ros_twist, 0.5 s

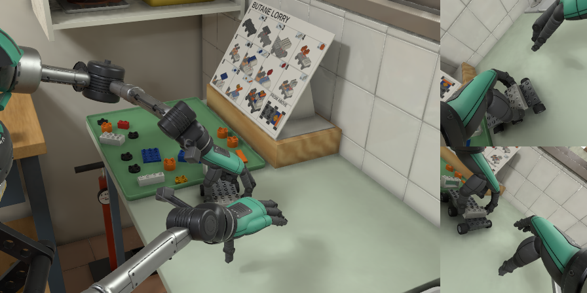R 567 -95 65, 26 29 -92, 77 52 38, 96, tips 15 -12 123, 21 106 124, 4 106 125, -13 107 122, -28 104 102. L 548 45 51, -1 -2 -100, -100 -1 1, 58, tips 15 -10 124, 23 -83 125, 7 -83 125, -11 -42 56, -22 -42 51. Base. Camera 391 -802 674, 14 86 -49, 99 -16 1

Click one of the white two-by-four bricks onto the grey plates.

right_twist: {linear: {x: 0.000, y: 0.000, z: 0.000}, angular: {x: 0.00, y: 0.00, z: 0.00}}
right_gripper: {position: 0.096}
right_thumb: {thumb_x: 0.000, thumb_y: 0.000, thumb_z: 0.000}
right_index: {index_x: 0.000, index_y: 0.000, index_z: 0.000}
right_middle: {middle_x: 0.000, middle_y: 0.000, middle_z: 0.000}
right_ring: {ring_x: 0.000, ring_y: 0.000, ring_z: 0.000}
right_little: {little_x: 0.000, little_y: 0.000, little_z: 0.000}
left_twist: {linear: {x: -0.019, y: 0.027, z: 0.050}, angular: {x: 0.00, y: 0.00, z: -0.03}}
left_gripper: {position: 0.066}
left_thumb: {thumb_x: -0.003, thumb_y: 0.050, thumb_z: 0.005}
left_index: {index_x: 0.001, index_y: -0.030, index_z: 0.002}
left_middle: {middle_x: 0.000, middle_y: -0.031, middle_z: 0.004}
left_ring: {ring_x: 0.000, ring_y: 0.000, ring_z: 0.000}
left_little: {little_x: 0.000, little_y: 0.000, little_z: 0.000}
cmd_vel: {linear: {x: 0.000, y: 0.000}, angular: {z: 0.000}}
